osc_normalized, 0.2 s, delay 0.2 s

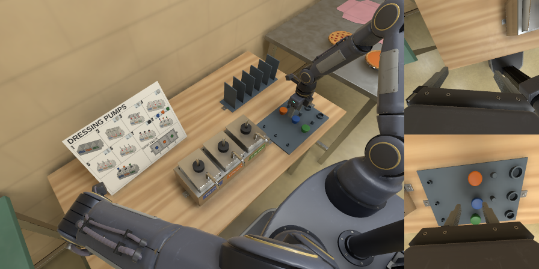R 415 -378 78, 0 1 -100, -2 -100 -1, 50. L 359 446 304, 0 0 -100, -35 -94 0, 110. Base. Camera 157 346 906, 45 -32 -83, -64 -76 -5

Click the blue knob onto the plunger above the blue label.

[-0.001, -0.006, -0.007, 0.000, 0.000, 0.000, 0.09, 0.000, 0.000, 0.000, 0.000, 0.000, 0.000, -0.99, 0.000, 0.000, 0.000]
